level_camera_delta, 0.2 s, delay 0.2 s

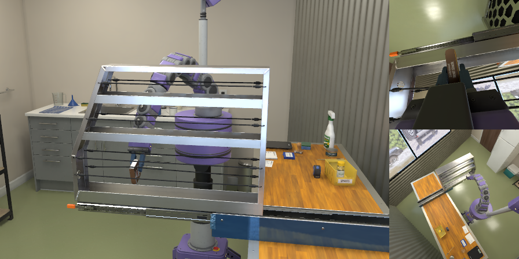R -259 580 1585, -11 80 -59, 98 0 -18, 28. Base. Camera 800, 0 25 97, 100 0 0

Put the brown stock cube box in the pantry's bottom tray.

R493491456479500504492 B500500500
